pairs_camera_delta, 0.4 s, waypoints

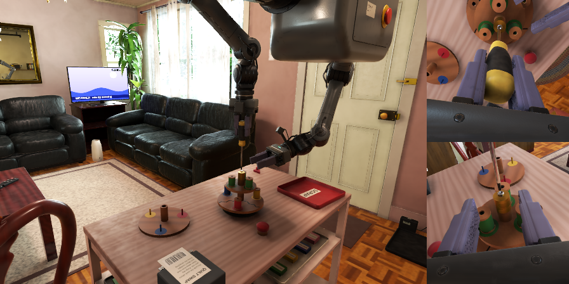R 167 79 1010, -92 32 -23, -32 -25 91, 47. L 106 -36 961, -2 96 27, 89 14 -44, 27. Base. Camera 1330, 1 -96 -27

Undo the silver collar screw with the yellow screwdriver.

R: position x=+0 y=+0 z=+0 | L: position x=+3 y=+0 z=+1 rotation rx=-0.4 ry=+48.1 rz=+13.3 grip=-10
